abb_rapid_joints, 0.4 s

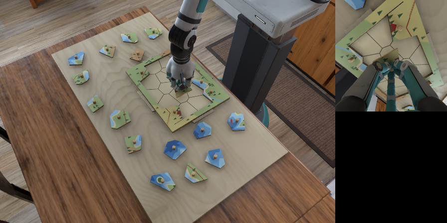R joints -14 34 117 -1 30 102, 509 112 87, 0 -1 -100, 6 -100 1, 8, tips 0 -9 147, 10 -2 147, 7 11 147, -8 11 148, -11 -2 147. Torso joints 844. Base. Camera 893 624 907, -28 -45 -85, -83 55 -1
MoveAbsJ [-14.2,33.9,116.6,-1.0,29.6,101.6], vmax, fine, tool0;
g_MoveTo 7.6;
Set_thumb [0.0,-9.3,147.4];
Set_index [10.5,-2.3,146.9];
Set_middle [7.1,10.8,147.4];
Set_ring [-7.6,10.8,148.1];
Set_little [-11.4,-2.5,146.9];
Set_torso [844.3];
Set_base [0.0,0.0,0.0];

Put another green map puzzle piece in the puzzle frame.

MoveAbsJ [-20.9,40.1,109.2,-0.3,30.6,107.4], vmax, fine, tool0;
g_MoveTo 0.0;
Set_thumb [0.0,0.2,142.6];
Set_index [1.4,0.9,141.9];
Set_middle [0.1,2.4,142.1];
Set_ring [0.0,0.2,141.6];
Set_little [-2.3,0.2,141.9];
